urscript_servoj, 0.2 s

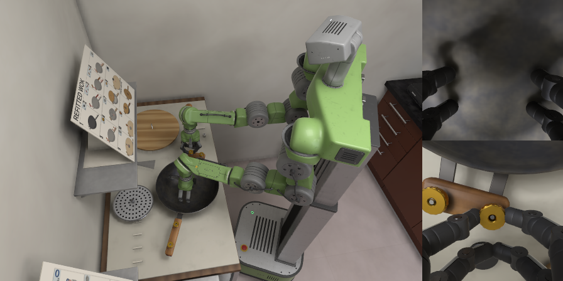R joints -19 3 68 25 40 -118 36, 542 -43 103, 0 0 -100, 92 38 0, 17, tips 18 -17 147, 18 17 147, -18 6 143, -18 -6 143. L joints -4 -20 84 19 31 -101 133, 491 166 30, 0 0 -100, 13 -99 0, 70, tips 18 43 147, 18 -43 147, -18 -43 147, -18 43 146. Torso joints 779. Base. Camera 200 825 1327, 16 -61 -78, -96 -29 2
servoj([-0.3232, 0.0550, 1.1888, 0.4331, 0.6955, -2.0614, 0.6249]) # right
rq_move(220) # right
set_thumb([0.018, -0.017, 0.147]) # right
set_index([0.018, 0.017, 0.147]) # right
set_middle([-0.018, 0.006, 0.143]) # right
set_ring([-0.018, -0.006, 0.143]) # right
servoj([-0.0759, -0.3407, 1.4735, 0.3362, 0.5457, -1.7660, 2.3220]) # left
rq_move(113) # left
set_thumb([0.018, 0.043, 0.147]) # left
set_index([0.018, -0.043, 0.147]) # left
set_middle([-0.018, -0.043, 0.147]) # left
set_ring([-0.018, 0.043, 0.146]) # left
set_torso([0.779])
set_base([0.000, 0.000, 0.0000])

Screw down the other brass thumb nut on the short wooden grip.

servoj([-0.3262, 0.0172, 1.2773, 0.3557, 0.6753, -2.0305, 1.1042]) # right
rq_move(249) # right
set_thumb([0.018, -0.009, 0.144]) # right
set_index([0.018, 0.005, 0.143]) # right
set_middle([-0.018, 0.001, 0.141]) # right
set_ring([-0.018, -0.001, 0.141]) # right
servoj([-0.0755, -0.3408, 1.4452, 0.3387, 0.5297, -1.7341, 2.3089]) # left
rq_move(114) # left
set_middle([-0.018, -0.048, 0.147]) # left
set_ring([-0.018, 0.045, 0.148]) # left
set_base([0.000, 0.000, -0.0002])
